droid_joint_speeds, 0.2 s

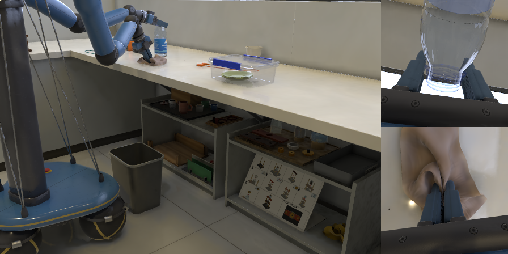R joints -17 22 96 -15 -94 121, 627 -105 771, 45 -13 -88, 84 -27 47, 8. L joints -14 50 55 19 -37 -19, 865 -30 937, 84 -42 -34, 44 90 0, 55. Torso joints 508. Base. Camera -976 -1330 1091, 81 49 -33, 52 -86 0

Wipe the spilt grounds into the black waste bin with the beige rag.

[-0.08, -0.16, 0.25, -0.01, -0.11, -0.01, 0.96, 0.00, 0.00, 0.00, 0.00, 0.00, 0.00, 0.45, 0.000, 0.000, 0.000, 0.00]
